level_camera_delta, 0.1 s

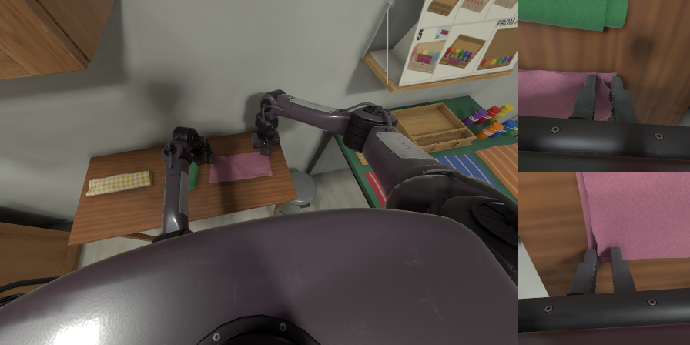R 26 675 448, -1 100 6, -99 0 -15, 16. L -218 675 406, 14 98 16, -15 -14 98, 16. Base. Head -12 63. Camera 1457, 0 89 45, 100 0 0

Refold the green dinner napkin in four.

R505500501 L499500505500500500500 B500500500
